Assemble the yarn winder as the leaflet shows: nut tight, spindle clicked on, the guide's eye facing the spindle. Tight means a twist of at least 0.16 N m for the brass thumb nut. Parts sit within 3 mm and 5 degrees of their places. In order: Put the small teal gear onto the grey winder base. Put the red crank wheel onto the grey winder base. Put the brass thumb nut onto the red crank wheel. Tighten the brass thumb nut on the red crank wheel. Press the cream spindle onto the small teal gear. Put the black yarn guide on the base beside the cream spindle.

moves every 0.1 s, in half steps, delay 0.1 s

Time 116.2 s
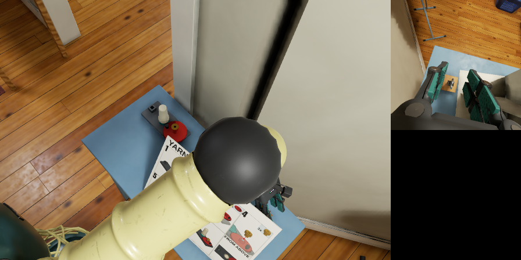C564 R570764308532586461423500436030e518606290

R500554500
R498540499
R497528500
R499520502
R499510502
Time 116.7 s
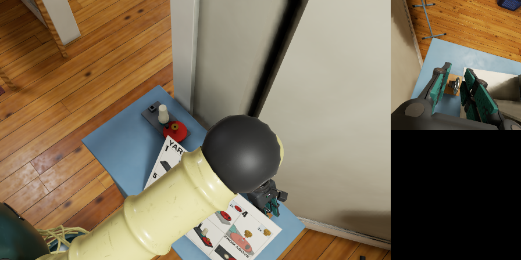C564 R570775308532586461423500436030e521614295

R500502500
hold
R498498499501500498470
hold
R499500502500500500500
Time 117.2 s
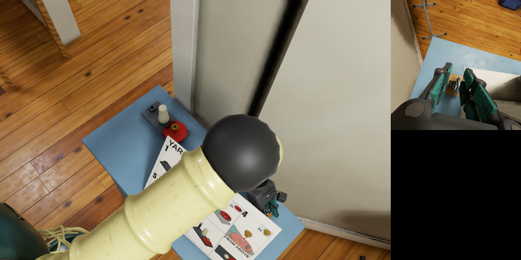C564 R570775308533586462423500436011e521615295

hold
hold
hold
R500476500
R499450502
R497422503500496500500
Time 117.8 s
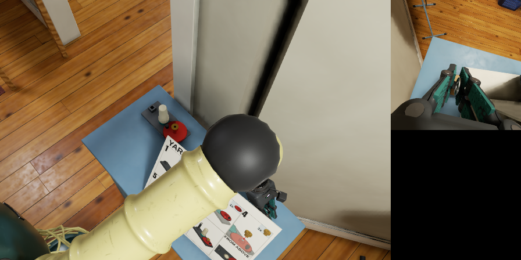C564 R570772308533586462423500436011e520611293

R493406505500492500500
R491394514499490502500
R488394521499490502500
R482398532499486502500
R476402542500484500500
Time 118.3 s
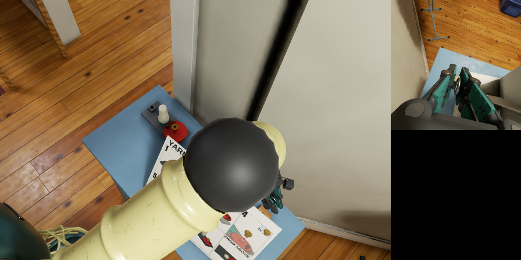C564 R568746312535587465429500429011e511591280

R466410555500482500500
R458418564500478500500
R453432573498476499500e452460505
R448444579499476502500e456468513
R441454584499474502500e460476517
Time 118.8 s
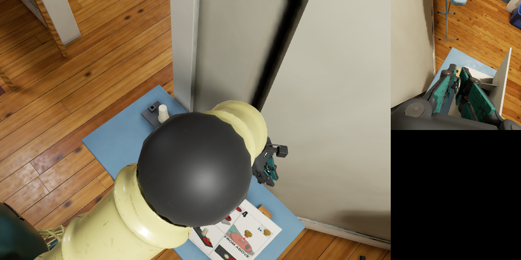C564 R557724328542586473445500416011e498579279

R439464584500472500500
R435474586500472500500
R433482588502472501500
R431490588502472501500
R429496587502472501500
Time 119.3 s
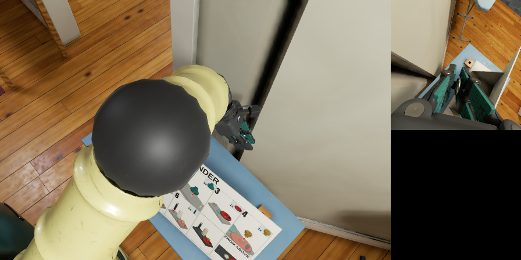C564 R540716352548586484468500405011e489576286

R427502585500472500500
R426506584500470500500
R424512583502470501500
R424514580502470501500
R424518577502470501500
